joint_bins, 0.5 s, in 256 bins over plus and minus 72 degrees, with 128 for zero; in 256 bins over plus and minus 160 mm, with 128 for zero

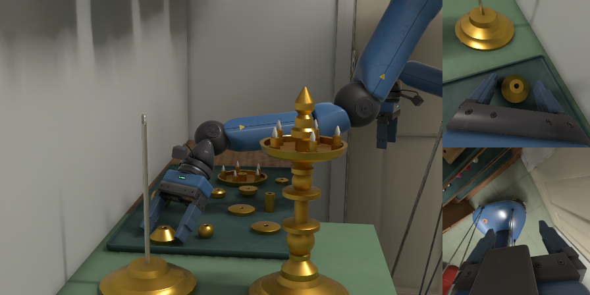R joints 0 -26 132 0 -106 0, 272 -215 843, 0 0 -100, 0 -100 0, 94. L joints 37 20 65 -38 -57 -120, 475 659 807, 8 70 -71, 99 -11 0, 78. Torso joints 693. Base. Camera -180 1589 1230, 48 -85 -22, -87 -49 0

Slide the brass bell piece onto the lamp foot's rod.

128 128 128 128 128 128 255 128 128 128 128 129 127 124 128 128 128 128
